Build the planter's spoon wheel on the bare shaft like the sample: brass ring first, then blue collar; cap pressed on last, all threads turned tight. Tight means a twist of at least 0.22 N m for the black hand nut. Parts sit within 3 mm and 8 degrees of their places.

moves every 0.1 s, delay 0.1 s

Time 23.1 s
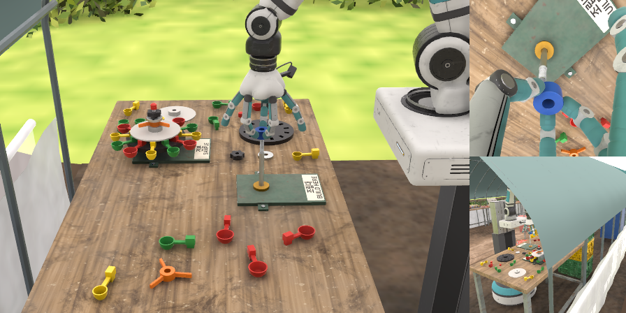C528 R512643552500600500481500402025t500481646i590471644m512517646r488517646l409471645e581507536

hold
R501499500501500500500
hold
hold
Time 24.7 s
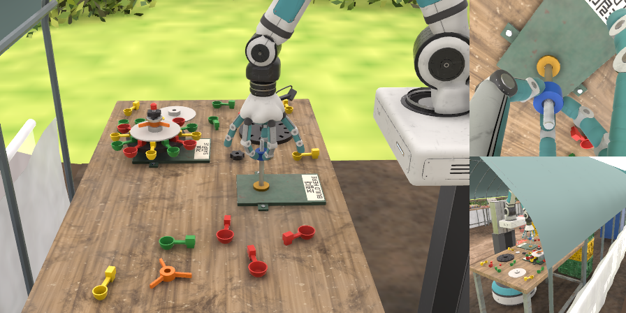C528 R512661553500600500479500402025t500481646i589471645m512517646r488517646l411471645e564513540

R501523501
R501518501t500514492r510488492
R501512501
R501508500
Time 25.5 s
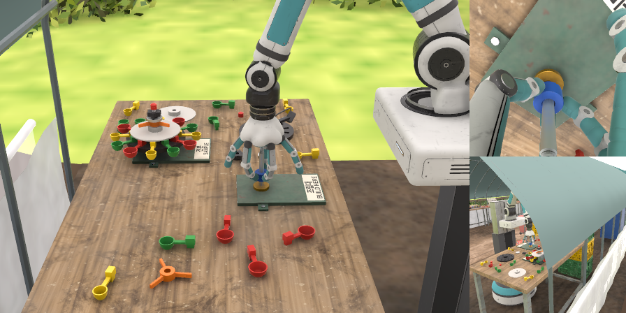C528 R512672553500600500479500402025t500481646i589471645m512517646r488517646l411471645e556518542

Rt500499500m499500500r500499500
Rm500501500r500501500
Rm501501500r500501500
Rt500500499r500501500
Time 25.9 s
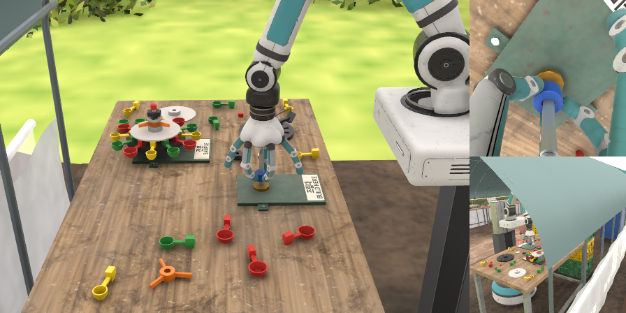C528 R512672553500600500479500402028t500479646i589471645m513519646r487518647l411471645e556518542

Rt500499500m501501500
R501494500t500495500i502500499m503504500r497504500l498499499
R501487500t500491500i511496494m505507500r494508499l488496493
R501479500t500488500i516495491m506509500r493509499l484495490
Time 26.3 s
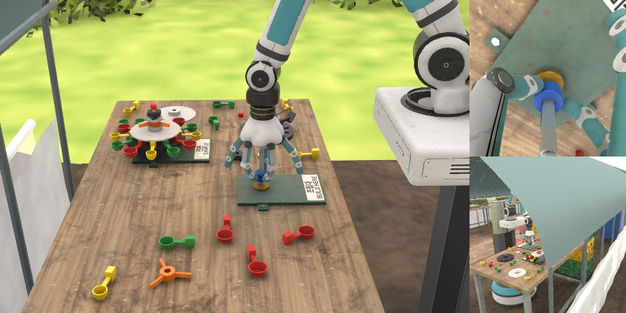C528 R512671553500600500479500402034t500476646i590471644m515521646r485521647l410471645e558517542

R501473500t500489500i513496492m506508500r494508500l484495490
R501469501i512496491l488496491
R501467501i509497493l492497493
R501466500i507498494l495498495
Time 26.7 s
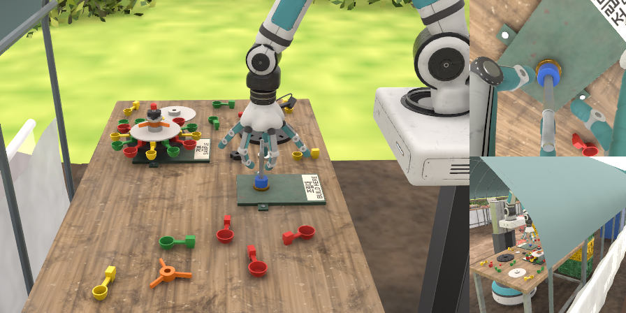C528 R512659554500600501479500402056t500464646i607465634m521529646r479529646l392465633e569511539

R501467501
R501470508499504500500i502499498
R502474517499510500500i503499497l499500499
R503482532500518499500
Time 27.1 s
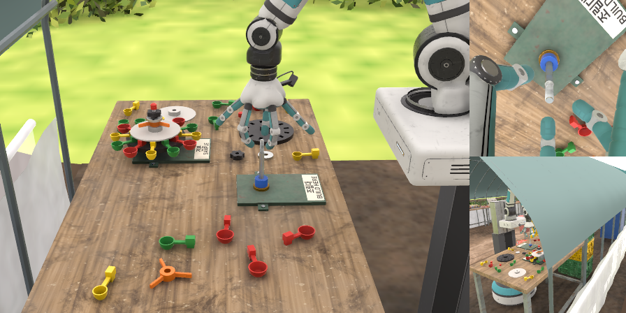C528 R512646555500600500475500403057t500464646i611464631m522530646r479530646l388464629e579507538

R504489545500525499500
R505500554500530500500
R505508557500531500500
R505516558501531500500
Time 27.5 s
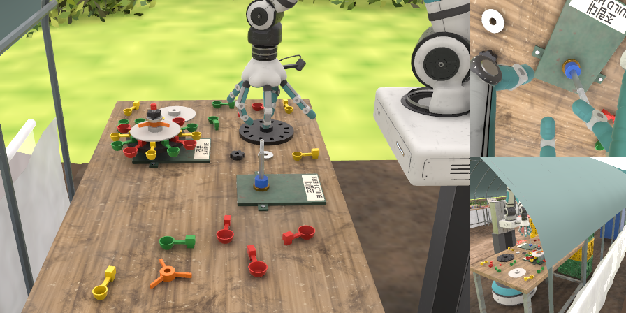C528 R514643575500600499441499419057t500464646i611464631m522530646r479530646l388464629e577509544

R505521558501531500500
R506525558501530500500
R505528558501529500500
R505530557501528500500
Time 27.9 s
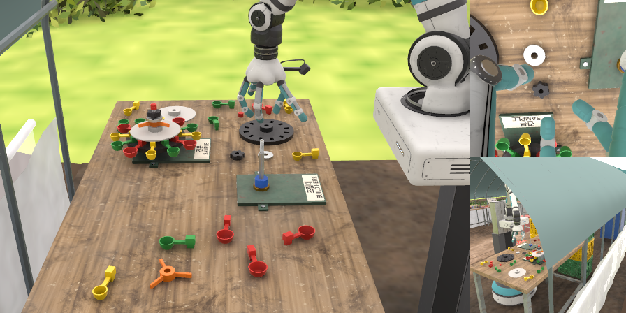C528 R516652599500600499412500453057t500464646i611464631m522530646r479530646l388464629e569516559

R505531557501527500500
R505530557501526500500
R505529556501525500500
R505525548501521500500
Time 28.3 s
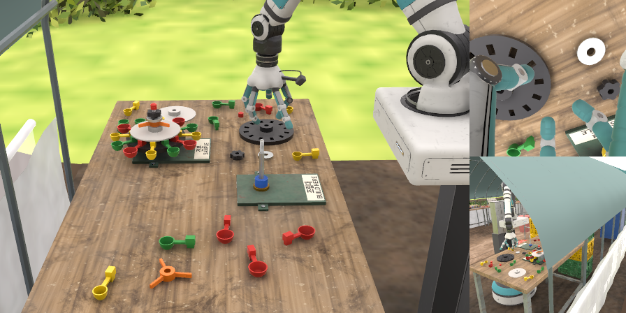C528 R519665623500600499400500491057t500464646i611464631m522530646r479530646l388464629e563528576

R504522538501517500500
R502516523501510500500
R501510510501504500500
hold
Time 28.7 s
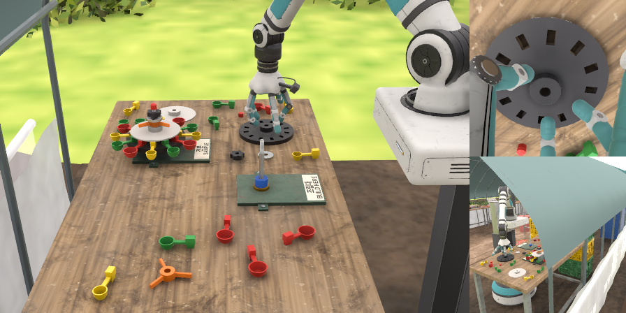C528 R520674638501600499401501512057t500464646i611464631m522530646r479530646l388464629e561536585

R501500499
hold
hold
hold
hold
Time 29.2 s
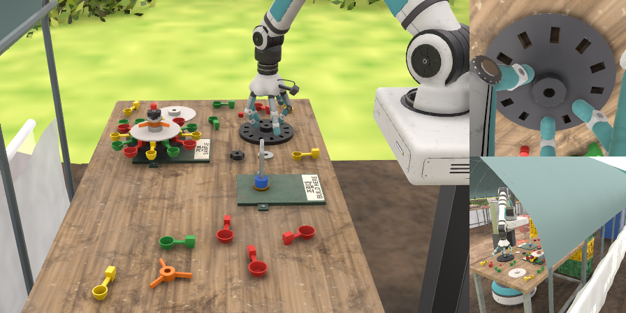C528 R520675638500600500401501512057t500464646i611464631m522530646r479530646l388464629e561536585

R501498498
hold
R500499498
hold
hold
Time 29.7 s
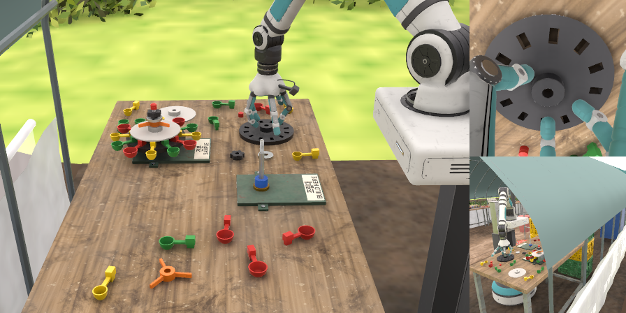C528 R520675637500600500401500512057t500464646i611464631m522530646r479530646l388464629e561536584

R501504500i501500498m499499500r501499500
R501509500t500504500m497496500r503496500
R501510499t500507500m495493500r505493500
R500506499t500510500i503499497m494491500r506491500
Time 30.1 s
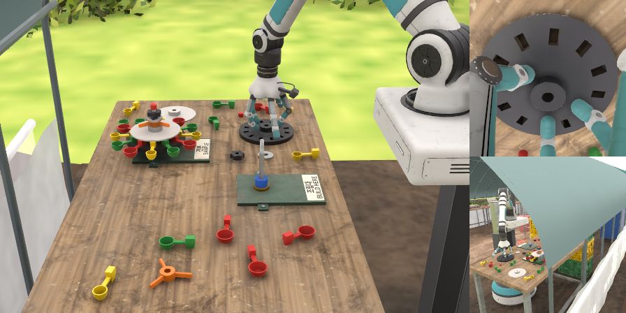C528 R520678638500600500401501512050t500467646i609465633m520527647r481527647l388464629e560538586

R501502499t500506500m497496500r502496500
R501500499t500506498i503499497m496495498r504495498l501500502
Rt500500501i504499497m499499500r501499500l499500500
R501498499t500500501m498497500r502497500
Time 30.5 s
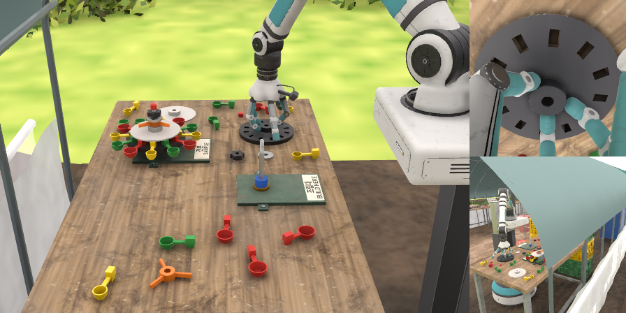C528 R520679638500600500401501512036t500474646i610465632m516522646r485521646l387463629e560538586

R501493498t500507497i502499498m496495497r503495497l502501502
R500486494t500516491i497501502m491488493r508489493l505501504
R499477482500497500500t500515492i494502505m492489493l507502506
R498469468500493501500t500515492i494502505m492489493r509489493l507502505
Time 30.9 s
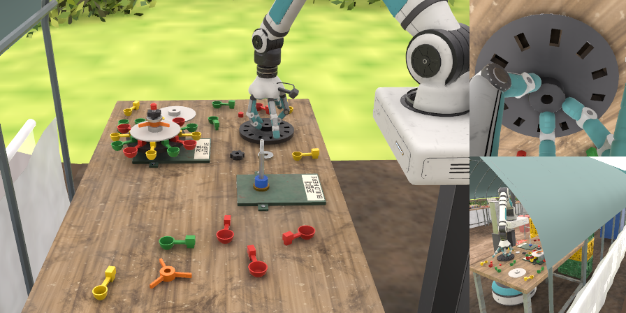C528 R519674635500600500401500510033t500475645i609465633m514520646r486519645l394465635e561534583

R498463454500490500500t500518490i494502505m490486491r511487491l505501504
R497461446500487500500t500521488i494502505m489484490r512485490l503501502
R496460442500486500500i494502504
R496459442500485500500i494502504
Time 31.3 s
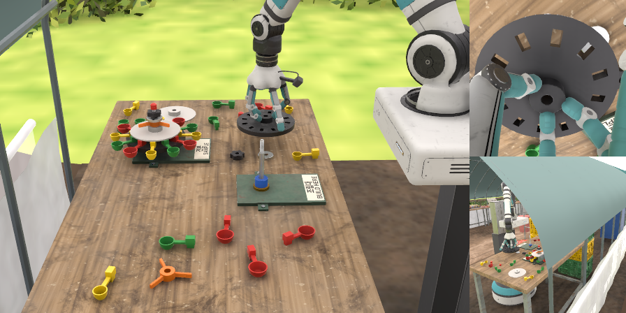C528 R517658613500600500400500493032t500476645i602467638m514520645r486519645l400467640e566520566

R497460442499484500500i493502504l503501502
R497463442499484500500i493502504l504501502
R496467442499483500500
R496472442499482500500i495502503r512485490l503501502
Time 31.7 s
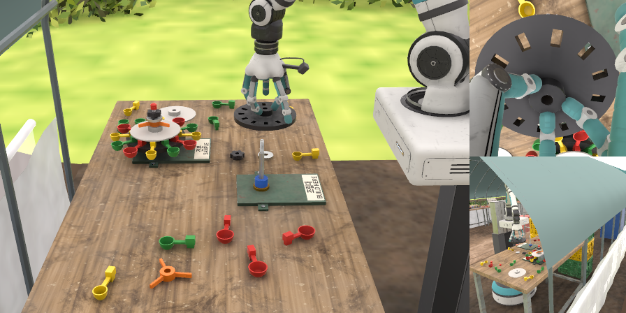C528 R515643589500600501405500470032t500476645i594470643m514520645r486519645l404469642e576510548

R496482442499481500500i496501502l504502502
R496490443499481500500
R496498445499481500500
R496503450499482500500i498501501m488484490r513485490l503501501
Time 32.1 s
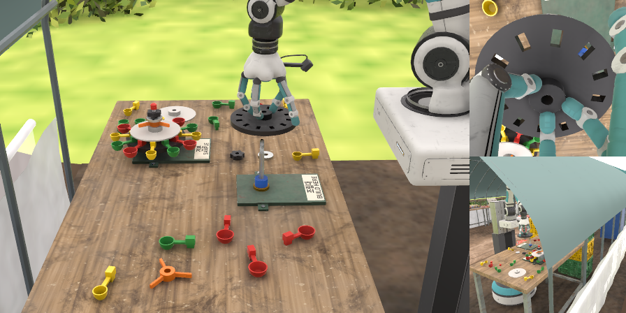C528 R513639564500600501417500445032t500476645i591471645m514520645r486519645l408470644e583506538

R497506463499486500500
R498505477499491500500
R499502489
hold
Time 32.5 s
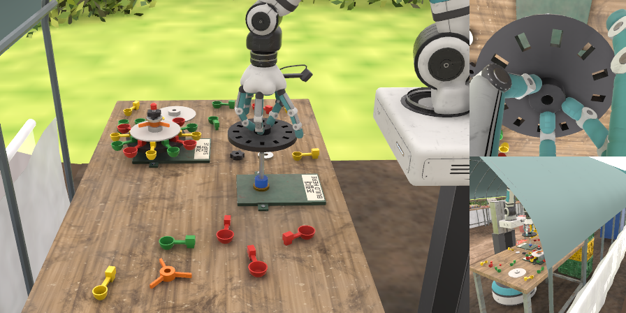C528 R512641553500600500426500433032t500476645i589471645m514520645r486519645l410471645e582506536

R501499501500500500500
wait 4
Rt500519489m488485490l501500500
R501499502
hold
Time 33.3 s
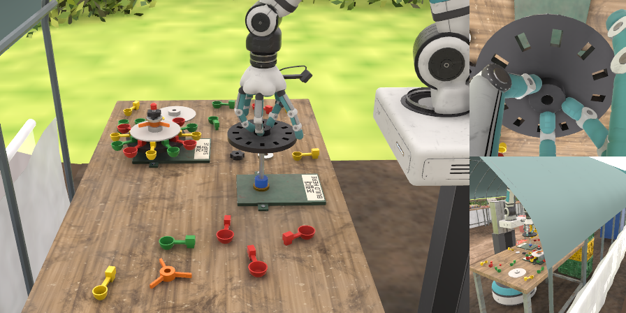C528 R512641553500600500426500433032t500476645i589471645m514520645r486519645l411471645e582506536

hold
hold
R501500499500497500500
R501502499500494500500
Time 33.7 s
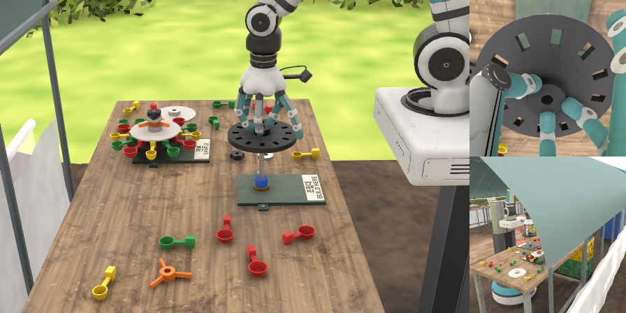C528 R512641553500600500426500433032t500476645i589471645m514520645r486519645l411471645e582506536

R501506500
R501508500
R501511500
R501514500
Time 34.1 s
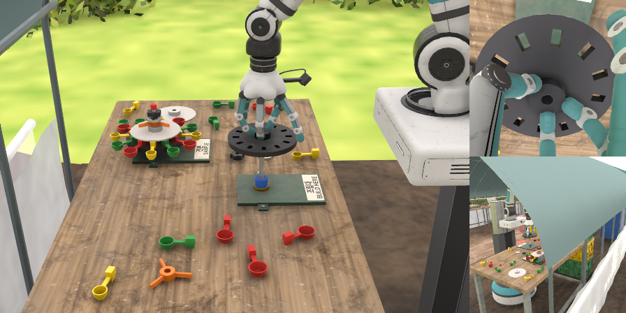C528 R512645553500600500429500429032t500476645i589471645m514520645r486519645l411471645e579507537

R501516501
R501516501
R501520501
R501524500
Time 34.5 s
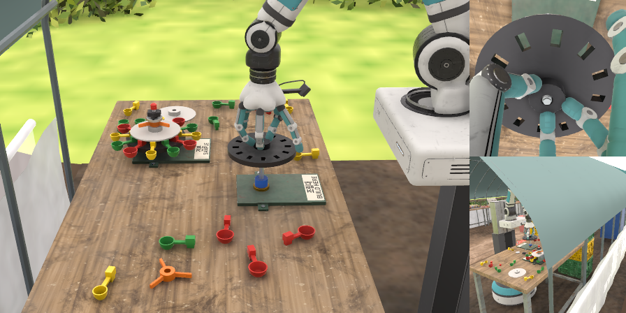C528 R512652553500600500429500429032t500476645i589471645m514520645r486519645l411471645e572510538

R501525500
R501524501
R501520501
R501515500
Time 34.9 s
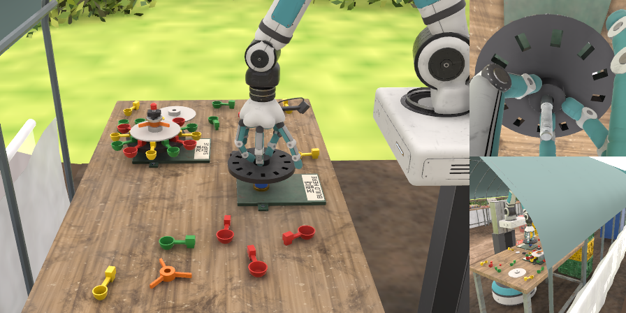C528 R512663553501600500429500429032t500476645i589471645m514520645r486519645l411471645e563514541

R501510500
R501507500
R501503501
hold
